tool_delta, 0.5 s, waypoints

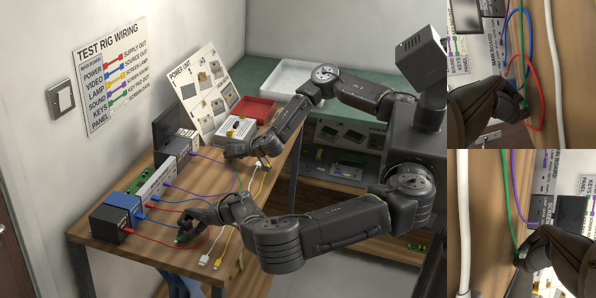R 32 839 1304, -19 64 74, -98 -7 -19, 2, tips 11 28 104, 13 49 105, 6 37 60, -8 34 53, -18 33 48. L -109 839 889, -64 64 -42, 60 7 -80, 2, tips 11 -28 104, 13 -49 106, 5 -37 59, -8 -34 52, -17 -33 48. Base. Camera 851, 0 53 85, 100 -1 0

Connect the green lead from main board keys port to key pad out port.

R453520470479501480498t502505499i501495499m500500497r500500497l500500498 L478453442522502519498t502493498i501507498m500500496r500499497l500499497 B500500500
